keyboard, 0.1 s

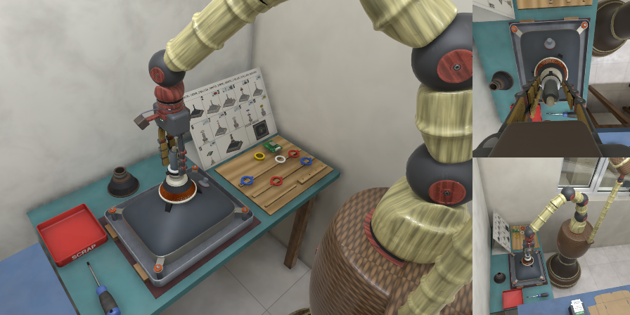R -139 590 689, -1 100 0, 67 0 -74, 50. Base. Camera 834, 3 63 77, 100 -5 0

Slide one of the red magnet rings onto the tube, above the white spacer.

> d6 r3 w6
